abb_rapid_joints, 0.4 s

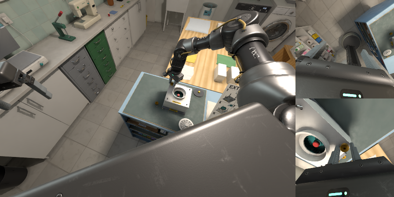R joints 93 38 -130 84 -53 6 -151, 546 -378 118, 0 0 -100, 95 31 0, 32. L joints -47 137 72 128 -81 32 172, 411 280 453, 0 0 -100, 0 -100 0, 110. Torso joints 941. Base. Head -20 58. Camera 115 -24 742, 50 -18 -85, -34 -94 0
T_ROB_R: MoveAbsJ [92.7,38.4,-129.5,84.3,-52.6,5.5,-150.9], vmax, fine, tool0;
T_ROB_R: g_MoveTo 31.9;
T_ROB_L: MoveAbsJ [-47.1,137.2,72.2,127.7,-81.0,31.8,172.4], vmax, fine, tool0;
T_ROB_L: g_MoveTo 110.0;
Set_torso [940.8];
Set_base [0.0,0.0,0.0];
Set_head [-19.9,58.0];

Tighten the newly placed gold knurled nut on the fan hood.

T_ROB_R: MoveAbsJ [88.0,40.5,-119.3,82.7,-59.7,2.3,-105.5], vmax, fine, tool0;
T_ROB_R: g_MoveTo 0.0;
T_ROB_L: MoveAbsJ [-47.1,137.1,72.2,127.7,-81.0,31.8,172.3], vmax, fine, tool0;
Set_head [-19.8,58.0];
